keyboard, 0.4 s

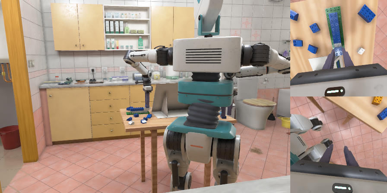R 507 370 1264, 0 100 0, 86 0 51, 46. L 12 409 1694, 0 100 0, -20 0 98, 30. Base. Camera 475, 0 19 98, 100 1 0

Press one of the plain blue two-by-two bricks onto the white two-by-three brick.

L> f8 s2 x10
